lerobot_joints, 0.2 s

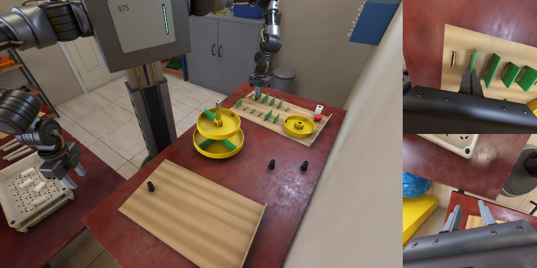R joints 93 63 -119 121 -66 -12 -88, 384 -405 140, 0 0 -100, -81 59 0, 40. L joints 75 91 -129 116 -39 -21 -147, 207 539 42, 0 0 -100, 95 31 0, 2. Torso joints 792. Base. Camera 938 -217 679, -65 34 -68, 50 87 -5
{"right_j1.pos": 92.7, "right_j2.pos": 62.8, "right_j3.pos": -118.7, "right_j4.pos": 121.3, "right_j5.pos": -66.3, "right_j6.pos": -12.4, "right_j7.pos": -88.4, "right_grip.pos": 36, "left_j1.pos": 75.3, "left_j2.pos": 90.7, "left_j3.pos": -129.5, "left_j4.pos": 116.3, "left_j5.pos": -38.7, "left_j6.pos": -20.9, "left_j7.pos": -146.6, "left_grip.pos": 2, "t1.pos": 791.6, "forward.pos": 0.0, "left.pos": 0.0, "turn_left.pos": 0.0}

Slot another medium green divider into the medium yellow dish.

{"right_j1.pos": 92.7, "right_j2.pos": 62.8, "right_j3.pos": -118.7, "right_j4.pos": 121.3, "right_j5.pos": -66.3, "right_j6.pos": -12.4, "right_j7.pos": -88.5, "right_grip.pos": 36, "left_j1.pos": 77.0, "left_j2.pos": 93.0, "left_j3.pos": -126.5, "left_j4.pos": 119.1, "left_j5.pos": -44.1, "left_j6.pos": -21.0, "left_j7.pos": -145.1, "left_grip.pos": 0, "t1.pos": 791.7, "forward.pos": -0.1, "left.pos": 0.0, "turn_left.pos": 0.0}
